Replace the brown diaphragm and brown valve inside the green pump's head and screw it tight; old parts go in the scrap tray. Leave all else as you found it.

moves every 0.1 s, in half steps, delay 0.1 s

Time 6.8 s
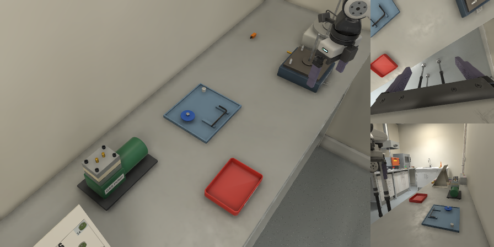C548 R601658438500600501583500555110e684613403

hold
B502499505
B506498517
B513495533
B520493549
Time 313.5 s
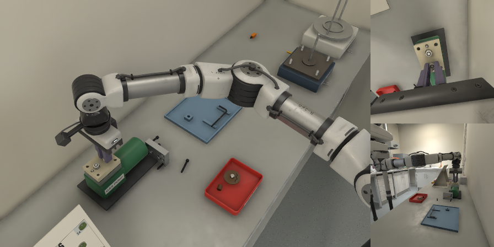C548 R450685386499600501422499562012e538636406

R499498498
R499494498
hold
R500496500
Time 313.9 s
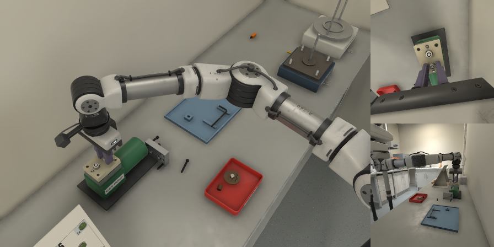C548 R450685385500600501422500562019e538636405

hold
R500496500
R500494500
R500488500
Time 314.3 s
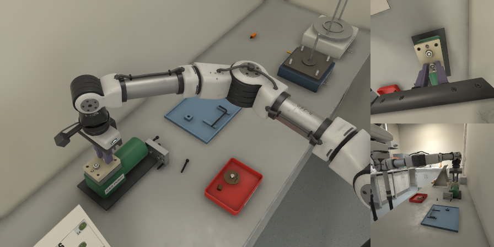C548 R450685385500600501422500562019e538636405

R500486500
R500490500
hold
hold
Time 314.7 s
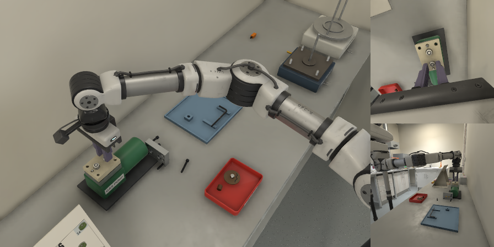C548 R450682385500600501422500562019e538635405

R509472508502516499540e501478502
R519448518503536495540e511464504
R535448528508562491540e511464507
R549474535509582485540e512480511
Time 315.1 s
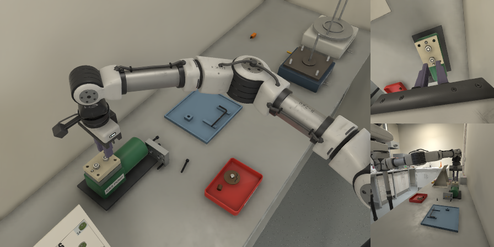C548 R452677387502600501429500571019e539631406

R554492539509594482540e520478515
R554498539507596479540e520472512
R554498536504596479540e520472512
R553498534501596479533e524472514
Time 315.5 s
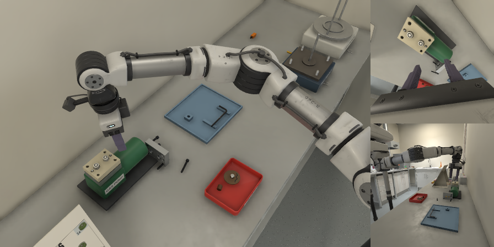C548 R462674394514599502482501598066e542626408

R552500533497596480500e533482522
R551498531492596481500
R551500531491596482500
R548498528487596484500e558514546
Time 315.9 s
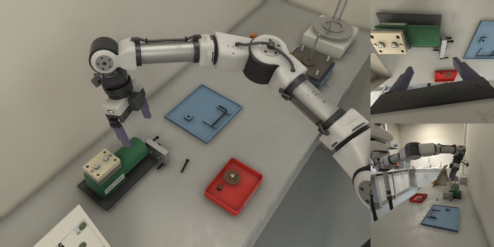C548 R473674401524596486548501588099e549623413

R545500528486596486500e572510548
R540502527483596488500e583512549
R536512525480594491500e593518549
R530522522478592495500e606534549
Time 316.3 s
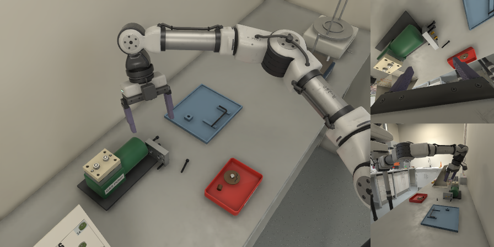C548 R482674406516591462592500539099e563625422

R522536518476590499500
R512550511474586503500
R498576501474576506500e597562525
R488594492473566508500
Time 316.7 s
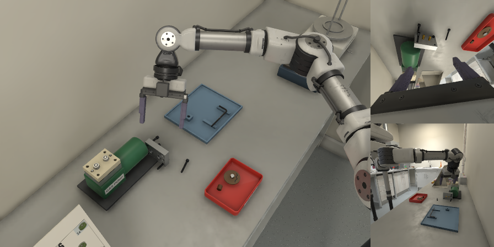C548 R487680410487583445597501477099e584633431

R483594488478554510500
R484580490483542511500
R489548493491526508500
R496518498
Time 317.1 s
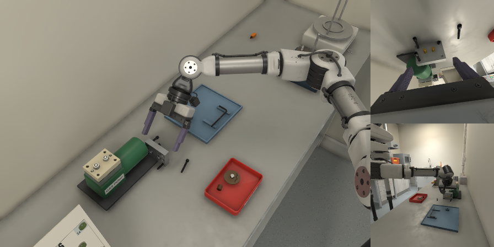C548 R484698408460572443581500442099e597648433

R500502500
hold
hold
R500500500
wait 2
R499514498
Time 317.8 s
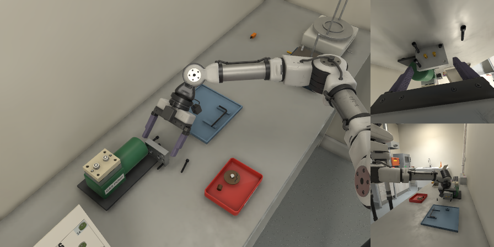C548 R483701408456570444578500438099e599650433

R497528497
R496538495502502499500e496510498
R496536495e496508498
R497522497e499506498
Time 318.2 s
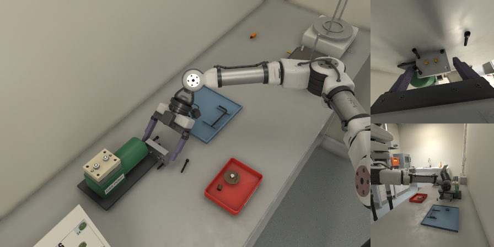C548 R483706408456571445578500437099e598652432

R499510498e497504500
hold
hold
hold
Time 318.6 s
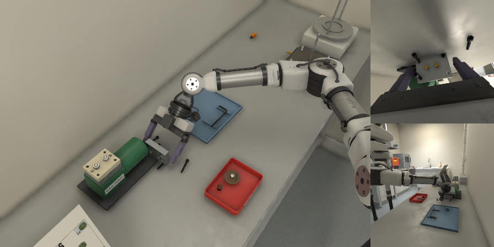C548 R483708407456571445578500437099e598653432

R500500500500500500460
R500500500500500500460
R500500500500500500460
hold
R500500500500500500460
R500500500500500500460
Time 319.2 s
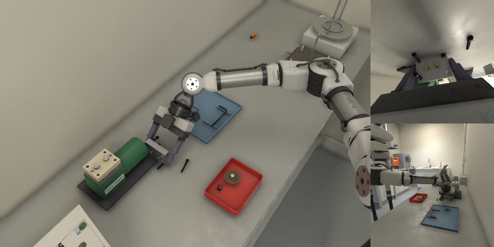C548 R483708407456571445578500437078e598653432

R500500500500500500490
R500500500500500500490
R500500500500500500490
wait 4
R504500505
R508498509502500499500
R511498514503500497500
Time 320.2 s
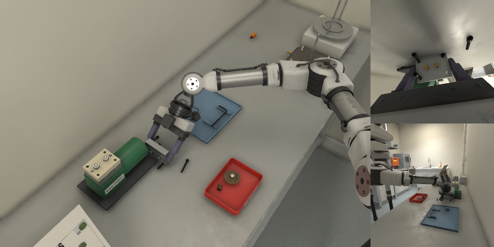C548 R483708408456571445578500437078e598653432

R511496514506500495500
R510494512511500491500
R508490509517500486500
R505486506522500482500
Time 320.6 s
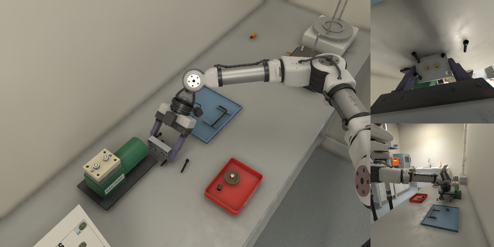C548 R485707410459576450578500437078e598650433

R503480503525500480500
R501476502528500477500e458414493
R497468500530498476500e450410486
R493444498528486480500e444418481
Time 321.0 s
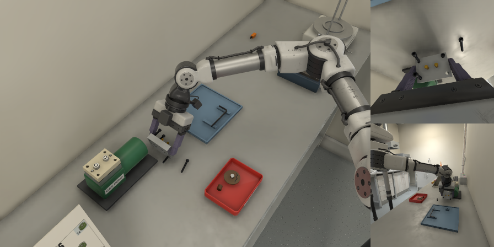C548 R486704411472589464578500437078e592636432

R488420494526472482500e442426475
R481402489527460483500e432424467
R473400483532452485500e426428459
R467414478534448485500e425452460
